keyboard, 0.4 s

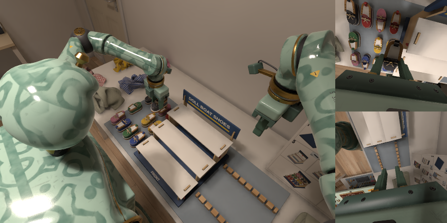R 236 388 275, 0 100 0, 75 0 66, 23. L -58 600 565, -1 100 1, 65 2 -76, 39. Base. Camera 799, -2 76 65, 100 2 0

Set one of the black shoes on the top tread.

L> d78 r37 s56 q1 x6
